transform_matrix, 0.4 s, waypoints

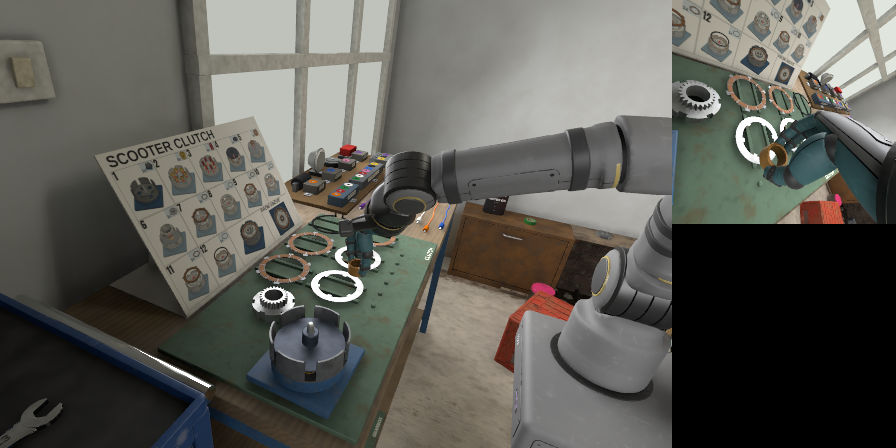R 471 105 935, 0 -1 -100, 64 -77 1, 26, tips 13 20 104, 20 59 106, 6 58 105. Base. Camera 303 620 1279, 35 -82 -45, -90 -42 7
matrix: 0.766 0.643 0.001 0.471 0.643 -0.766 -0.007 0.105 -0.004 0.006 -1.000 0.935; gripper: 0.026; thumb: 0.013 0.020 0.104; index: 0.020 0.059 0.106; middle: 0.006 0.058 0.105
base: 0.000 0.000 0.000

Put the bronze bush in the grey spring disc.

matrix: 0.766 0.643 0.001 0.481 0.643 -0.766 0.002 0.221 0.002 -0.001 -1.000 0.946; gripper: 0.011; thumb: 0.014 0.031 0.102; index: 0.019 0.053 0.104; middle: 0.006 0.053 0.104
